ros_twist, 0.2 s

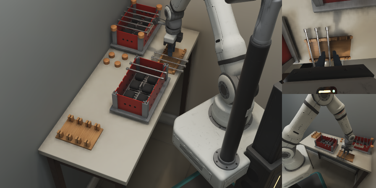R 541 -100 55, 0 0 -100, 54 -84 0, 24. Base. Camera -520 819 1271, 56 -39 -73, -57 -82 0

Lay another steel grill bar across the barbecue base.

twist: {linear: {x: 0.000, y: -0.001, z: -0.092}, angular: {x: 0.04, y: -0.02, z: -0.04}}
gripper: {position: 0.024}
cmd_vel: {linear: {x: 0.000, y: 0.000}, angular: {z: 0.00}}
